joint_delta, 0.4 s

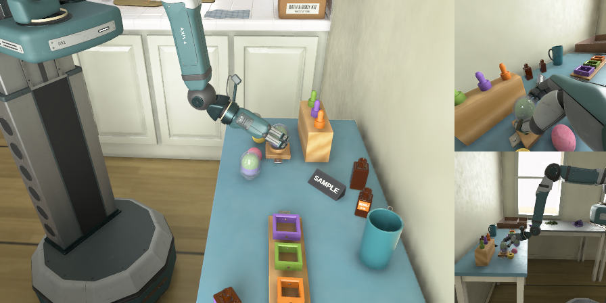R joints -20 73 99 -53 65, 634 247 62, 35 71 -61, 90 -45 0, 48, tips 17 13 124, 22 75 125, 4 76 125. Torso joints 737. Camera 1026 -543 617, -48 67 -57, 82 57 -2

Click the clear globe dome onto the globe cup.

R500519482505500485t499522497i498487497m501493499 T499
